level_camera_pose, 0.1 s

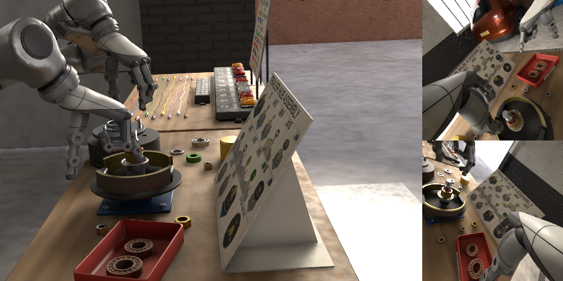R -188 294 828, 0 100 0, 87 0 50, 73, tips 9 -10 133, 17 112 134, 7 47 80, -11 43 72. L -188 254 1109, 0 100 0, -86 0 50, 56, tips 12 -12 135, 24 -91 137, 6 -77 131, -11 -44 71. Base. Camera 487, -1 30 95, 100 4 0
R453573457500600500587500550073t500500500i500500500m500500500r500500500 L453563527500600500414500550056t500500500i500500500m500500500r500500500 B500500500

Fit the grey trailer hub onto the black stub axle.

Rt500500501 L453563527500600500414500550070t497521499i493479498m500529456r500500499
